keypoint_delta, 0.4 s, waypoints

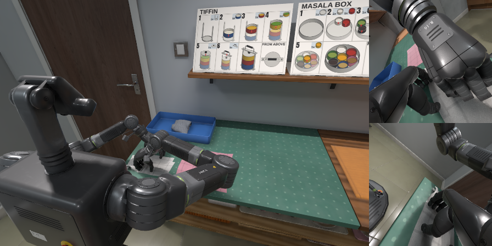R -249 713 684, -1 100 1, -96 -1 29, 48, tips 14 13 124, 21 77 126, 4 75 125, -12 72 122, -27 76 109. L -208 714 781, 1 100 0, -96 1 29, 56, tips 15 -9 124, 21 -80 126, 4 -80 125, -13 -75 122, -27 -77 109. Base. Camera 1509, -4 55 83, 100 7 0

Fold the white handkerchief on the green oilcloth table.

R503502499482501504510500495t500507500i500491499m500492500r500492500l500494500 L498504500522500493478500507t501493500i500506500m500506500r500510500l500506500 B500501500
